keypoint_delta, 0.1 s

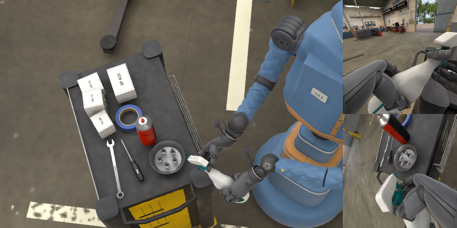R -23 1780 623, -33 17 -93, -54 77 33, 30, tips 17 24 123, 26 79 125, 6 62 122, -14 68 121. L 57 1841 566, -46 86 23, 52 5 85, 49, tips 17 -6 124, 26 -72 124, 6 -72 124, -15 -72 121. Camera 2872, -8 90 43, 100 9 0

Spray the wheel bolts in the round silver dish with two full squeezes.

R498500501497505502501497500t500499500r500500500 L502497497491500489507502514t504456490i498522493m500512496r500506499
